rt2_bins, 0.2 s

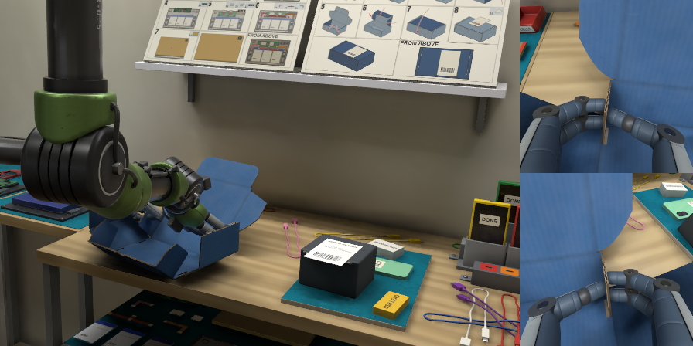R 525 -87 868, 68 -17 -71, -14 -99 10, 0, tips 0 -7 127, 12 7 130, -12 7 129. L 532 114 870, 69 8 -72, 3 -100 -7, 0, tips 0 7 128, 12 -7 130, -12 -7 129. Base. Camera -387 -789 1308, 81 53 -24, 56 -83 5

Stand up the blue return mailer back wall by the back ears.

0 125 128 128 128 114 128 255 128 128 128 128 127 127 128 129 129 125 128 127 128 114 130 255 128 128 128 128 128 128 128 128 128 128 128 128
